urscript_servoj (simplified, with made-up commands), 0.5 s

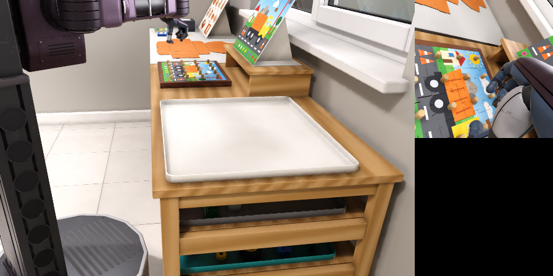R joints 90 -3 -93 67 54 -72 71, 596 141 883, 5 -1 -100, 99 10 5, 25, tips 13 13 91, 14 66 92, 6 37 62, -8 34 55, -18 33 49. Torso joints 558. Base. Camera -319 -987 1161, 63 65 -43, 72 -69 2
servoj([1.5741, -0.0565, -1.6246, 1.1698, 0.9400, -1.2587, 1.2405])
rq_move(174)
set_thumb([0.013, 0.013, 0.091])
set_index([0.014, 0.066, 0.092])
set_middle([0.006, 0.037, 0.062])
set_ring([-0.008, 0.034, 0.055])
set_little([-0.018, 0.033, 0.049])
set_torso([0.558])
set_base([0.000, 0.000, 0.0000])

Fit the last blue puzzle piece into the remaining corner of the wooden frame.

halt
